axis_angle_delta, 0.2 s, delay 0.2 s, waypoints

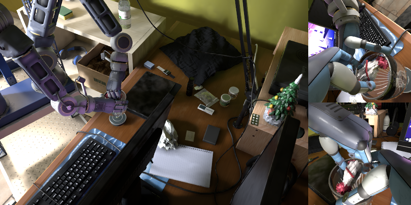R 524 276 152, -42 68 -60, 86 50 -3, 81, tips 12 -14 102, 18 90 104, 4 89 105, -10 87 102. L 529 281 166, 12 3 -99, -53 84 -4, 21, tips 13 -12 105, 12 -55 105, 5 -38 53, -8 -36 47. Camera 1141 -47 949, -49 42 -77, 64 77 2

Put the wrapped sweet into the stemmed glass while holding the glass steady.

right position: 0.0 0.0 0.0; rotation: 0.38 0.91 0.16 0.1; gripper: 7.5; thumb: -0.2 1.2 0.3; index: -0.1 -0.7 0.2; middle: 0.0 -0.4 0.1; ring: 0.0 -0.3 0.1
left position: -0.6 0.0 -3.8; rotation: 0.95 0.29 0.07 0.6; gripper: 0.7; thumb: 0.1 -1.2 -0.1; index: 0.2 1.3 -0.4; ring: 0.0 0.0 0.0
